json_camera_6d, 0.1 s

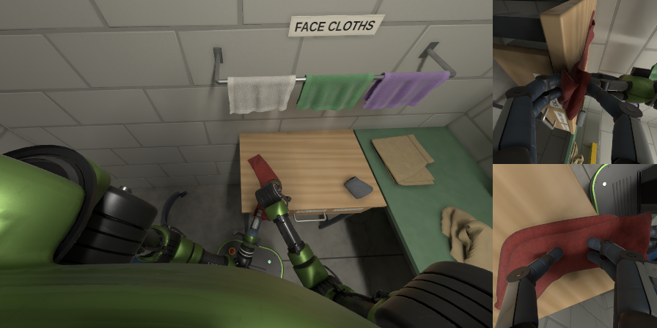R 112 168 847, 0 50 87, -47 77 -44, 36, tips 0 -27 145, 12 26 147, -12 26 147. L 59 238 811, 36 -67 65, 8 -67 -74, 36, tips 0 27 146, 12 -26 147, -12 -27 147. Base. Head 14 60. Camera 1638, 0 -50 -87
{"right": {"position": [0.112, 0.168, 0.847], "rotation": [0.885, 0.404, -0.230, -0.465, 0.768, -0.440], "gripper": 0.036, "thumb": [0.000, -0.027, 0.145], "index": [0.012, 0.026, 0.147], "middle": [-0.012, 0.026, 0.147]}, "left": {"position": [0.059, 0.238, 0.811], "rotation": [-0.931, -0.317, 0.183, 0.083, -0.670, -0.737], "gripper": 0.036, "thumb": [0.000, 0.027, 0.146], "index": [0.012, -0.026, 0.147], "middle": [-0.012, -0.027, 0.147]}, "base": [0.000, 0.000, 0.000], "head": [0.243, 1.046]}

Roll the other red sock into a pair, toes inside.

{"right": {"position": [0.112, 0.169, 0.848], "rotation": [0.886, 0.403, -0.230, -0.464, 0.768, -0.441], "gripper": 0.038, "thumb": [0.000, -0.027, 0.146], "index": [0.012, 0.028, 0.147], "middle": [-0.012, 0.027, 0.147]}, "left": {"position": [0.058, 0.239, 0.813], "rotation": [-0.931, -0.317, 0.182, 0.084, -0.671, -0.737], "gripper": 0.027, "thumb": [0.000, 0.022, 0.146], "index": [0.012, -0.021, 0.147], "middle": [-0.012, -0.022, 0.147]}, "base": [0.000, 0.000, 0.000], "head": [0.244, 1.046]}
